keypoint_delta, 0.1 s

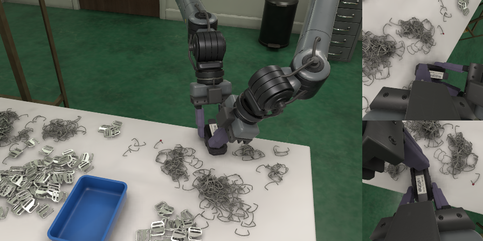R 86 593 683, 8 91 -42, -98 0 -18, 47. L 89 573 620, -43 88 20, -17 -30 94, 0. Base. Camera 613, 1 63 77, 100 -1 0

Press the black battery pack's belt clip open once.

R500500501491500497511500501 L500500505499499502501501494 B500500500
